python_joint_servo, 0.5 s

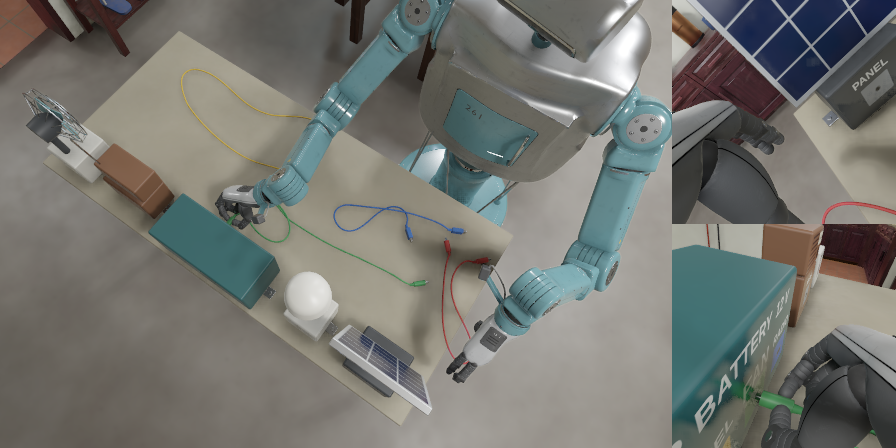R joints 46 20 -18 83 -17 -91 110, 656 -392 790, 53 -3 -84, -5 -100 0, 1, tips 16 34 106, 19 56 108, 6 45 62. L joints 53 22 -22 105 22 -99 26, 600 218 872, 0 0 -100, -100 0 0, 96, tips 15 12 123, 21 -106 124, 4 -106 125. Torso joints 203. Base. Camera 828 29 1841, -29 -19 -94, -57 82 1
right.servo_j([0.808, 0.356, -0.310, 1.449, -0.290, -1.589, 1.924])
right.gripper.move(0.001)
right.move_thumb(0.016, 0.034, 0.106)
right.move_index(0.019, 0.056, 0.108)
right.move_middle(0.006, 0.045, 0.062)
left.servo_j([0.920, 0.388, -0.380, 1.838, 0.383, -1.725, 0.452])
left.gripper.move(0.096)
left.move_thumb(0.015, 0.012, 0.123)
left.move_index(0.021, -0.106, 0.124)
left.move_middle(0.004, -0.106, 0.125)
torso.move(0.203)
base.move(0.000, 0.000, 0.000)

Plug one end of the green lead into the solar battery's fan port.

right.servo_j([0.813, 0.350, -0.308, 1.441, -0.297, -1.594, 1.928])
right.gripper.move(0.000)
right.move_thumb(0.020, 0.047, 0.100)
right.move_index(0.021, 0.043, 0.100)
left.servo_j([0.920, 0.388, -0.380, 1.837, 0.383, -1.725, 0.452])
base.move(0.000, 0.000, 0.001)
